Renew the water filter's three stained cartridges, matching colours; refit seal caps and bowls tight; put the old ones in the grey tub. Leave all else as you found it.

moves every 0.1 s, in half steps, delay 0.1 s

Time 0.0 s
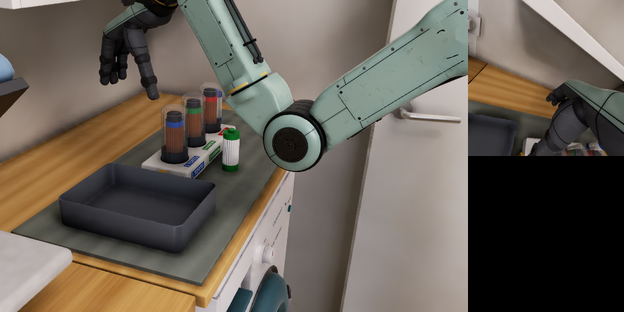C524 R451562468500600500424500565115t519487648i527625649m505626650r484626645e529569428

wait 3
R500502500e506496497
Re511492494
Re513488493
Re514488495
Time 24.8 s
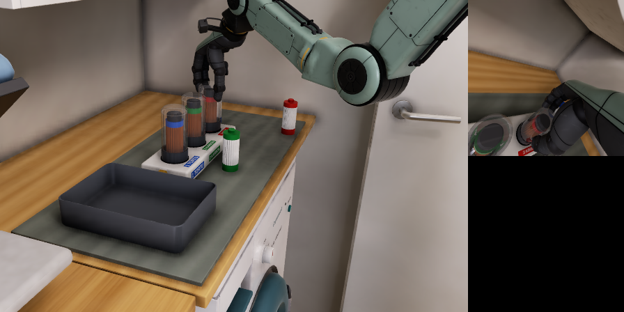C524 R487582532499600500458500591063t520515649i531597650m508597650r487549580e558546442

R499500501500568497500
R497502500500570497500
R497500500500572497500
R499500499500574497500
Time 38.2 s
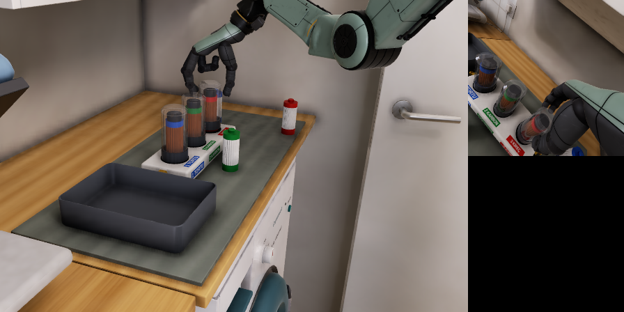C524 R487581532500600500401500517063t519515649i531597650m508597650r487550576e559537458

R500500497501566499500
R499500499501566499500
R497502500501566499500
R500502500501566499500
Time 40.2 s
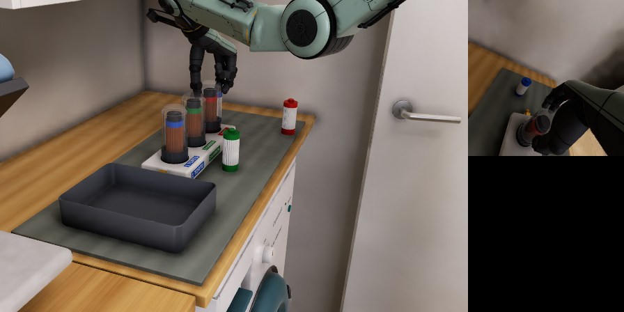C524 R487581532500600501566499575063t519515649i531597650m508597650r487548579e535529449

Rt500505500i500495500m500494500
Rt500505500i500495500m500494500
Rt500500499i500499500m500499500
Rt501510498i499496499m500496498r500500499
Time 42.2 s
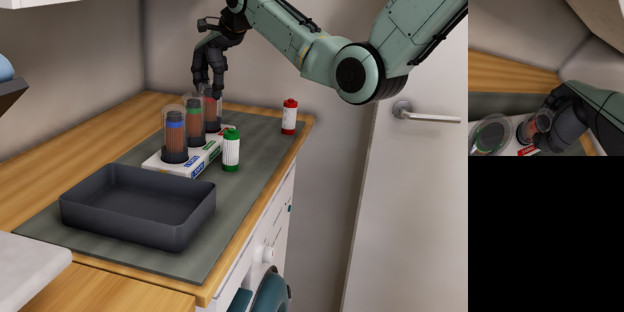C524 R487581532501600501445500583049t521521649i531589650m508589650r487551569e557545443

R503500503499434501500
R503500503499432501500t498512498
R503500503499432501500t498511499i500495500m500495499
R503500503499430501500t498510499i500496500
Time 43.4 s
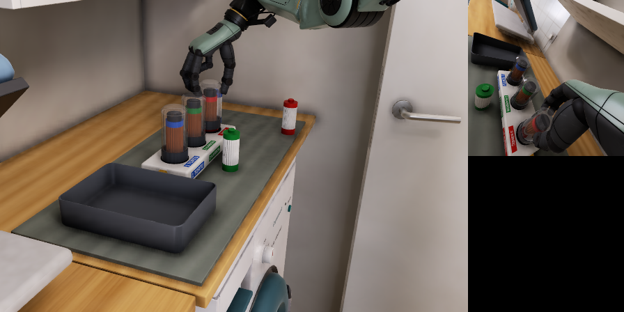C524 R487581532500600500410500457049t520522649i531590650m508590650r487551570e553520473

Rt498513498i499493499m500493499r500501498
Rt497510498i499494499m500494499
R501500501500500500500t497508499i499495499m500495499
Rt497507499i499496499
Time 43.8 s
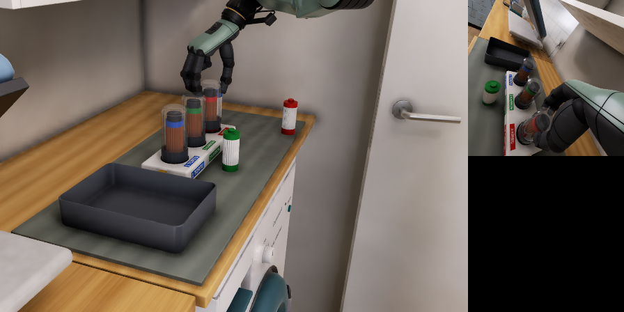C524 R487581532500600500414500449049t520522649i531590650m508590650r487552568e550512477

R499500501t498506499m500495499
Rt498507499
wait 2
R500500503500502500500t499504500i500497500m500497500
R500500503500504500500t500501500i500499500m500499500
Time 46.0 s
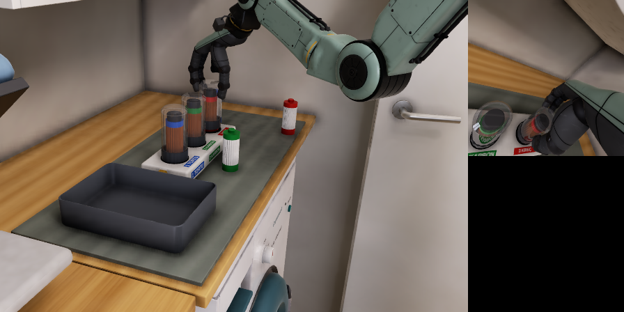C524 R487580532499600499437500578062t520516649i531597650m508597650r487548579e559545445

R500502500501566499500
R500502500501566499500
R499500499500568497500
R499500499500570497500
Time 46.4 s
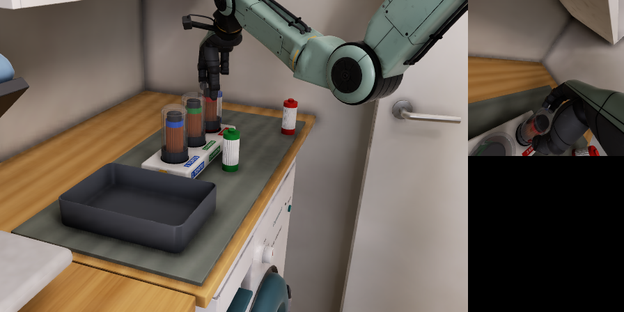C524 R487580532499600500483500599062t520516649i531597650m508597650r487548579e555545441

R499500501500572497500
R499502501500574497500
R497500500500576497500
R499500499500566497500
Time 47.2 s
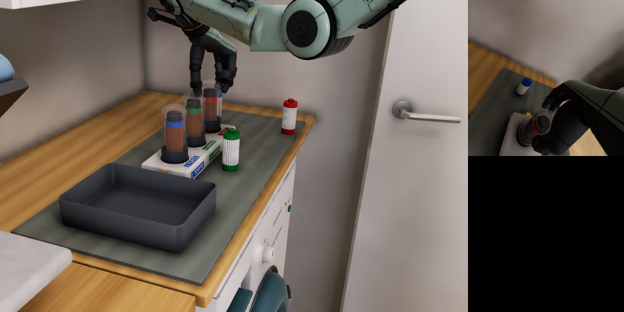C524 R487580532500600501566500575062t520516649i531597650m508597650r487548579e535529449

hold
Rm500499499
Rt500504500i500496500m500495499
Rt500505500i500495500m500495500
Ri500495500m500495500
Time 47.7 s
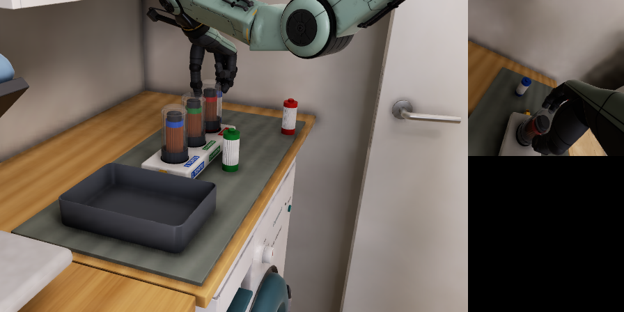C524 R487580532500600500566500575060t520516649i531596650m508595650r487548579e535529449

Rt499500500i500499500m500501500
Rt500511499i500496500m500496499r500500499
Rt501526495i499489498m499489497r500500497
Rt503540489i498482496m499482495r500500496
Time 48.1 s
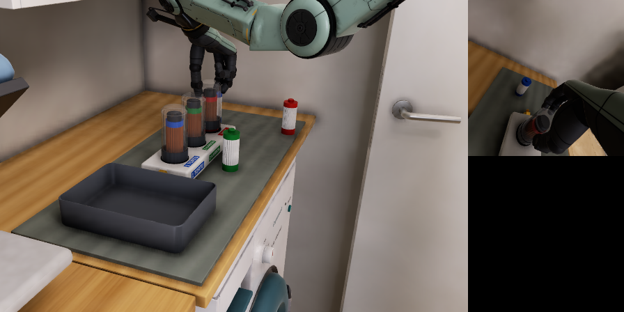C524 R487580532500600500566500575053t520519649i531591650m508591649r487548579e535529449

Rt503535490i499485497m499485495r500500496
R503498503500490500500t502527494i499489498m500489497r500500497
R503498503500476500500t501519496i499493499m500493498r500500497
R503498503500456500500t500511498i499497499m501497499r500501497
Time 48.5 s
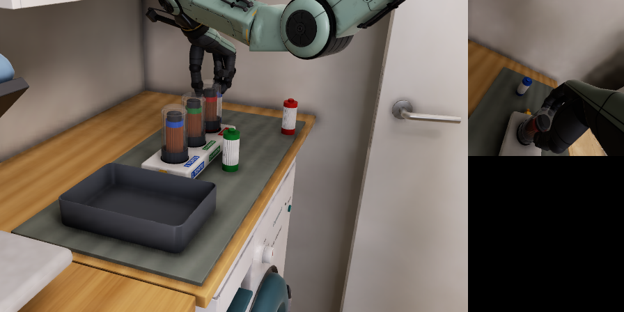C524 R487581532500600500563500577047t520522649i531589650m507589649r487549574e535529449

R503498503500436500500t500507499i500499500m501499500r500501497
R503498503501426501500t500504499i500501500m501500500r500501497
R503498503501426501500t500507499i500499500m500498500r500501497
R501500501501426501500t500513498i500496499m500496499
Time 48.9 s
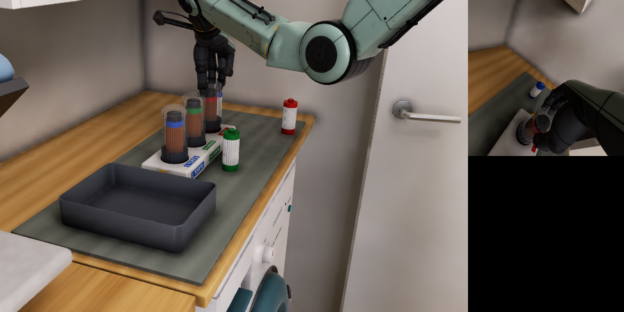C524 R487580532500600500525500597050t520521649i530590650m508590649r487550570e545539443

R501500501501428501500t500519497i499493499m500493498r500501498
R503498503501430501500t500520496i499492499m500492498r500501499
R501498504500430503500t500522496i499490499m500490498
R501498504499432501500t499521496
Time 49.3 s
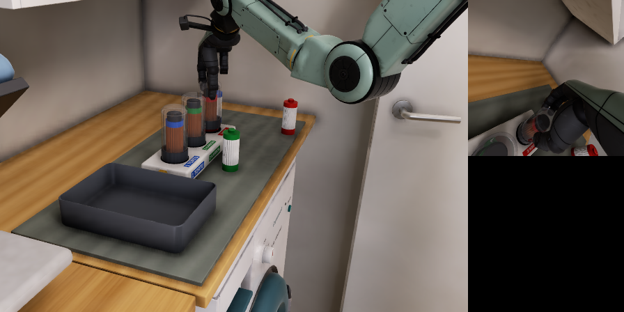C524 R487580532501600500472500596049t521522648i530590649m508590649r487551568e554545441

R501498504499432501500t499520497i500491499m500491498
R503500503500432503500t499517497i499493499m500492498
R503500503500432503500t499514498i499495499m500494499
R503500503500432500500t498511498i499496499m500495499
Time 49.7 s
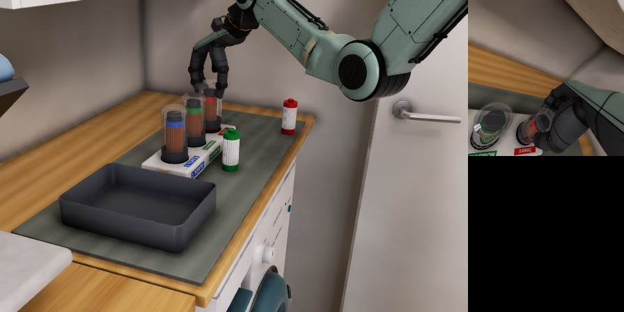C524 R487580532500600500428500569048t520521649i531589650m508589649r487551568e559545446

R503500503500430500500t498510499i500496500m500496500
R501500504499430501500t498509499i500496500m500496499
R501500504499428501500
R503500503499428501500t498509499i499497499
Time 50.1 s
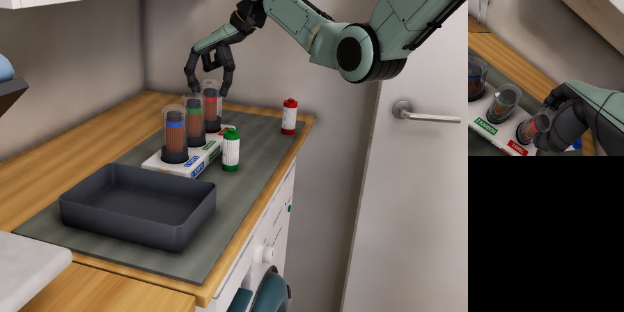C524 R487580532500600500403500524049t520521649i531590650m508590650r487551568e559538456

R501500501500436500500t498508499m500496499
R500500503500444500500
R500500503499448499500t498510499i500495500m500495499
R501500504499454499500t498512498i500494500m500494499
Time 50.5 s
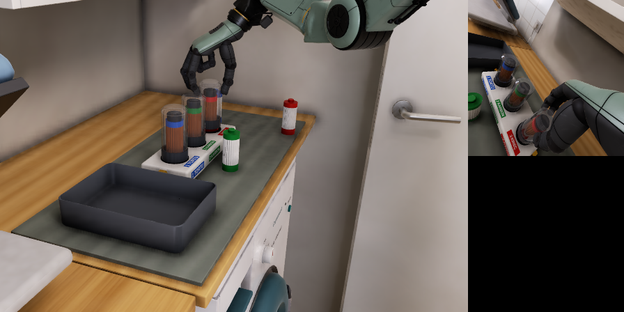C524 R487580532500600500403500476049t520521649i531590650m508590650r487551568e555526468

R500500503499460501500
R500500503500472500500t498511498
R501500501500488500500t498509499i499496499m500495499
Rt498507499m500496499
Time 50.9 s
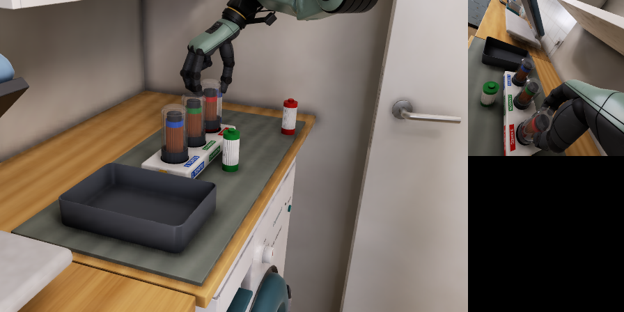C524 R487580532500600500414500449049t520522649i531590650m509590650r487551568e551513477

Rt498506499
Rt499506499i499496500
Rt500503500i500498500m500498500
R500500503500502500500t500501500i501500500m500500501
R500500503500506500500t500499500i500501500m500501500
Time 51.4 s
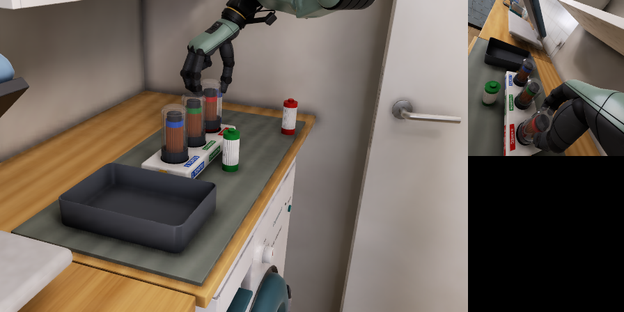C524 R487580532500600499414499449051t520521649i532591650m509591650r487551568e551512477

R501500501500510500500
R500500500500518500500t500499500i499501500m500501499
R500500500500530500500t500498500i500502500m500502500
R500500500500540500500t500495500i500505500m500505500r500499502
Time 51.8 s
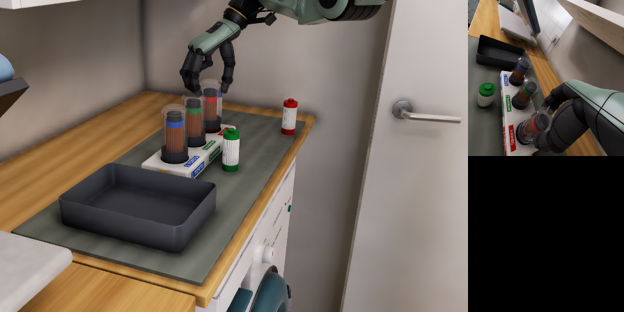C524 R487580532500600499409499459053t520520649i531593650m509592650r487551568e552517475

R501502499500550500500r500498506
R500502497500554500500r500499506
R499500499500556500500r500499507
R499500499501562499500i499500500r500499506
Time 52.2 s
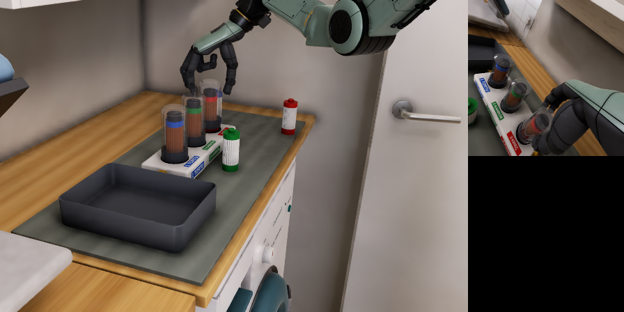C524 R487580532500600499400500496062t520516649i531597650m509597650r487550574e557530465

R500502500501570499500
R500502500501570501500r500500502
R499500499501568501500r500500501
R501500499501566499500
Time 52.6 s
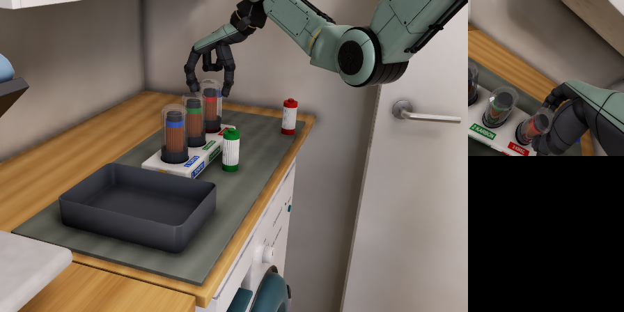C524 R487580532499600499411500546063t520515649i530597650m509597650r487549579e560541453

R499502499501566499500
R497502500501566499500
R499500499501566499500
R500500500501566499500
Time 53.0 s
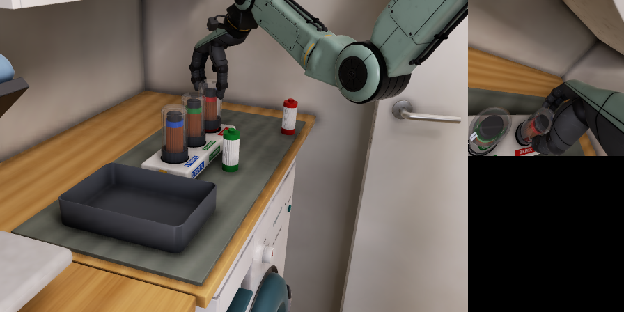C524 R487580532499600500450499587063t520515649i530597650m509597650r487549579e558546443

R500502500500566497500
R500502500499566499500
R499502499500568497500
R497500500500572497500
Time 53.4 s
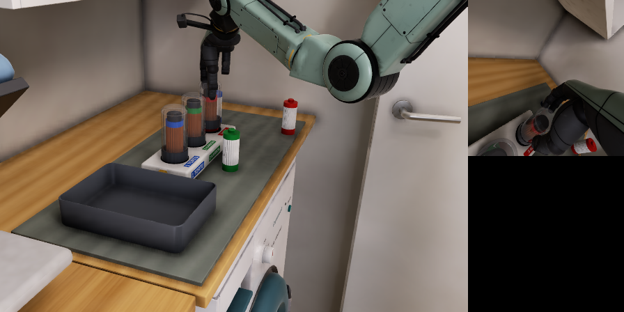C524 R487580532498600500492500600063t520515649i530597650m509597650r487549579e553544441

R497500500500574497500
R500500500500576497500
R500500500500570497500
R499500499499554499500
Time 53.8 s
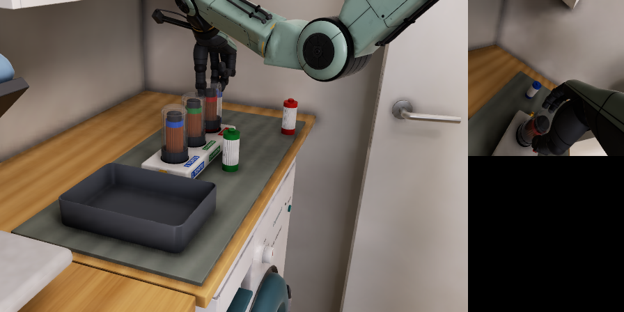C524 R487580532499600501547500588063t520515649i530597650m509597650r487549579e542537445

R501498499497536497500
R501498499497518497500
R500498500499504499500
hold
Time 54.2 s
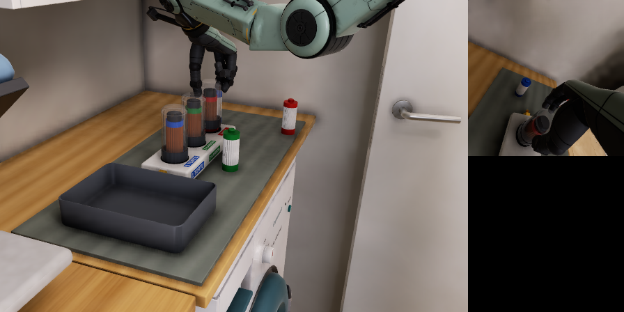C524 R487580532500600500566500575063t520515649i530597650m509597650r487549579e535529449

hold
Rt500503500i500497500m499497500
Rt500505500i500495500m499495500
Ri500495500m500495500
Rt499500500i500495500m500495500
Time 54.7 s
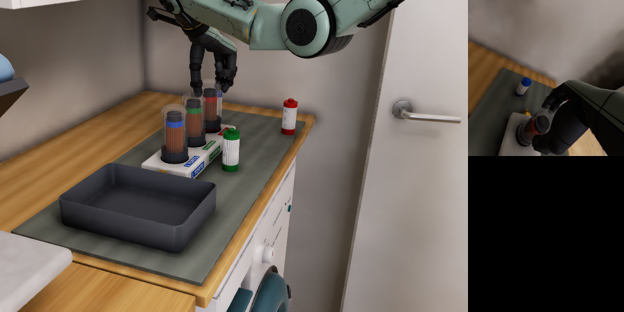C524 R487580532500600500566500576058t520518649i530594650m508594650r487549579e535528449

Ri500495500m500495500
Ri500494500m500495500
Ri500494500m500495500
Rt500507499i500497499m500498499
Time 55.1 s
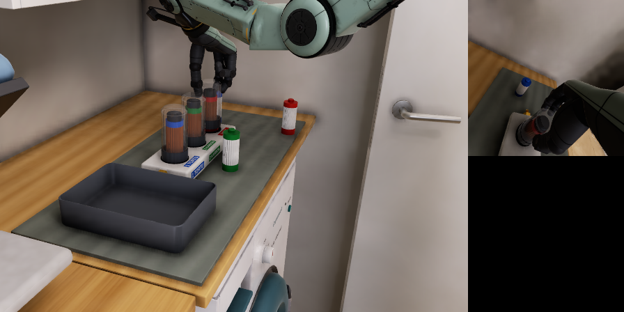C524 R487580532500600500566500576052t520517649i530588650m508589650r487549579e535528449

Rt501517498i500494499m500495498r500500497
Rt502525496i499491498m500491497r500500496
R500500500500494500500i499489498m500490497
R500500500500480500500t501524495i499487497m500487496r500500497
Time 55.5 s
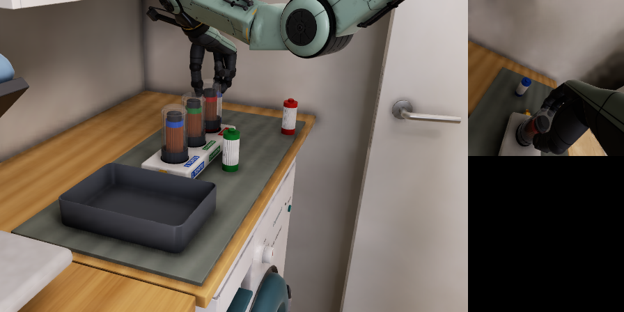C524 R487580532500600500566500576048t520520649i531587650m508588650r487549577e535528449

R500500500500462500500r500500497
R500500500501442501500r500500497
R500500500501428501500m499488497r500501497
R501500499500424500500
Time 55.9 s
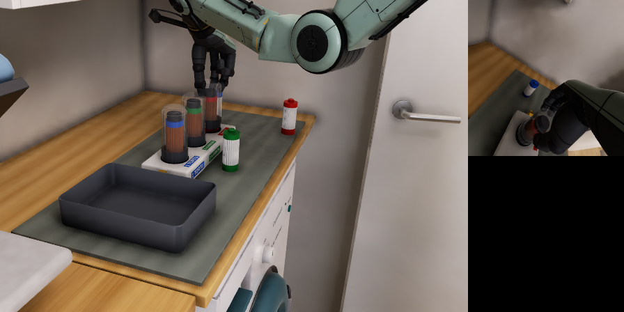C524 R487580532500600500542500591048t519520648i531587650m508587649r487549573e541536445

R501500499500426500500r500501497
R503500500500428503500
R503500500500432503500r500501497
R503500500500434500500
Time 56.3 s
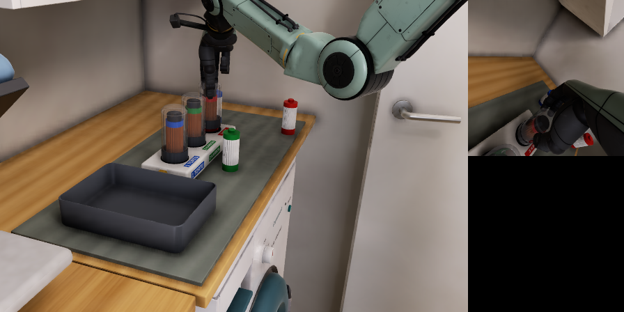C524 R487580532500600500487500599048t520520648i531587650m508587650r487550569e552544441

R503500500500434500500
R503500500499432501500
R503500500499432501500
R504500501499434501500
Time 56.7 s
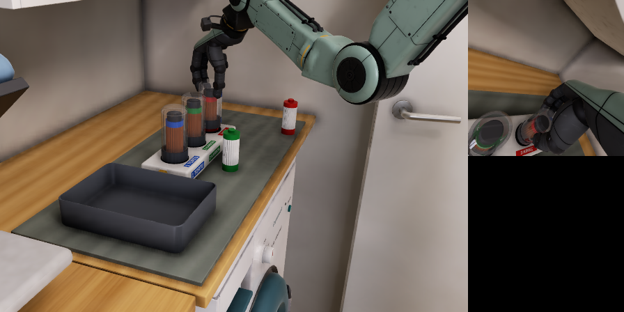C524 R486580532500600501440500580048t520520648i531587650m508587650r487551567e558545444

R504500501499434501500
R504500501497432500500
R503500503497430500500
R503500503497430500500
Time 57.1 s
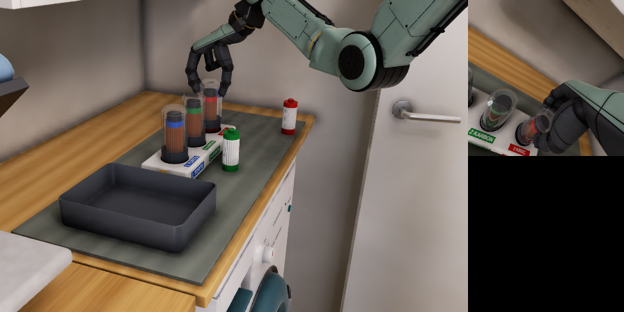C524 R486580532500600501408500540048t521521648i531587650m508587650r487551567e560541452

R504498501497442500500
R503494503497458500500
R503494503497476500500
R503496500
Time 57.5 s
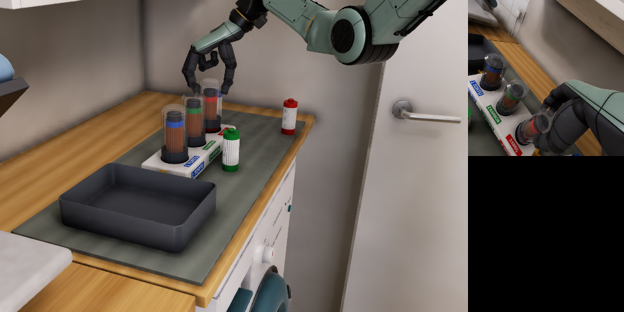C524 R487580532500600500400500498048t520521648i531587650m508587650r487551567e558533462

hold
hold
hold
hold
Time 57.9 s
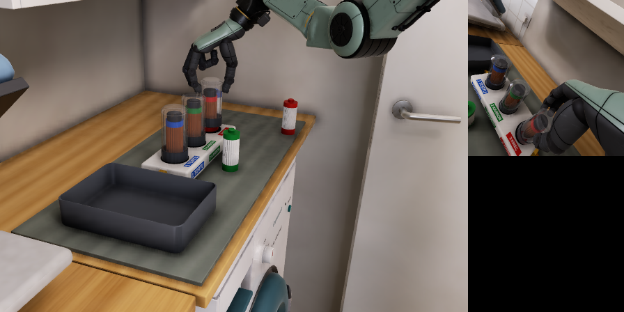C524 R487579532500600500400500494048t520520648i531587650m508587650r487551567e557531464

R500492500500504500500
R500480500500510500500
R501464499500520500500
R500452497500526500500
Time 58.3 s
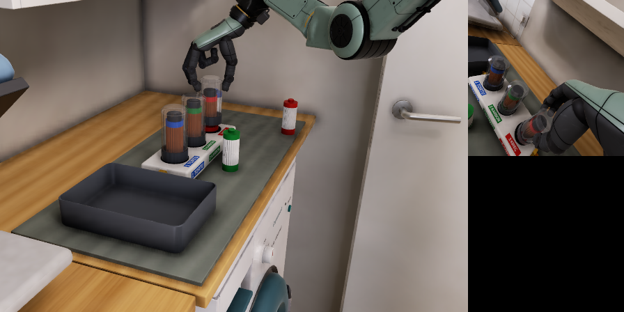C524 R487577532500600499400500498048t520520648i531587650m508587650r487551567e557532463

R499440499500530500500
R500432500500532500500
R500422500500534500500
R506422500500534500500
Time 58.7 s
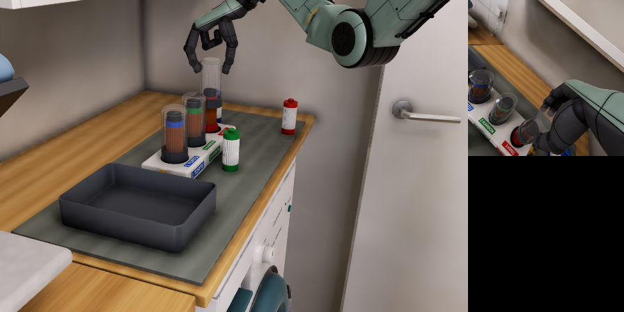C524 R487565532499600500402499520048t520520648i531587650m508587650r487551567e558535460

R535444499500532500500
R569474497499530499500
R591500495499528499500i498486497m500488496r500501500
R596520496500524500500
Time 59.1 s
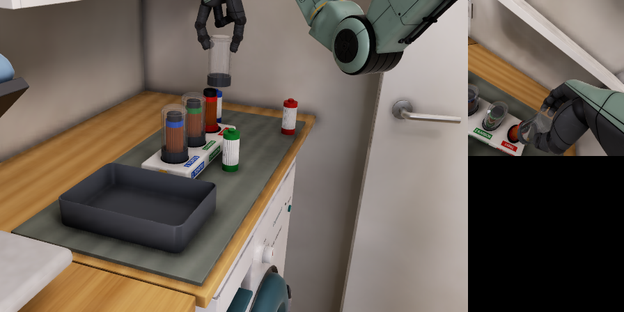C524 R497552531499600500411499546048t520520648i531587650m508587650r487551567e563540455

R581548497499518499500
R558572496500514497500
R534590498500512497500
R516598499499510499500
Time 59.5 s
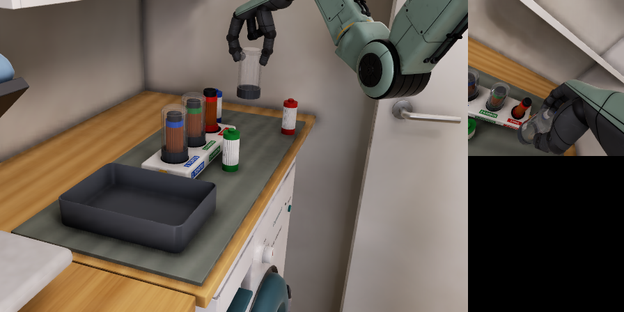C524 R512562531499600500418499557048t519520648i531587650m508587650r487552567e570546448

R508596500
R506590500501502499500
R503574500
R500558497
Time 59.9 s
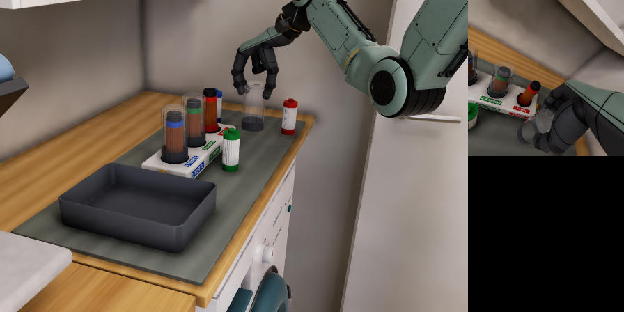C524 R514582531500600499421500561048t519520648i531587650m508587650r487552567e574551441

R499540499501502501500
R500526500
R500510500500500500500
hold
